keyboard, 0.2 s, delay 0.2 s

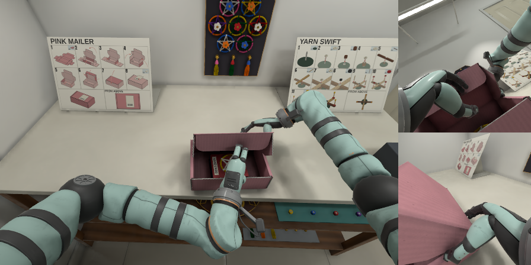R 173 469 401, -43 68 -59, -68 18 71, 81, tips 13 -9 102, 17 85 105, 3 90 105. L 121 420 303, 39 49 78, 1 85 -53, 40, tips 13 -13 105, 18 -65 105, 4 -66 105. Base. Head 0 35. Camera 1318, 0 72 70, 100 0 0

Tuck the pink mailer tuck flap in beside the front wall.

R> x12 L> r16 s14 k7 q1 j1
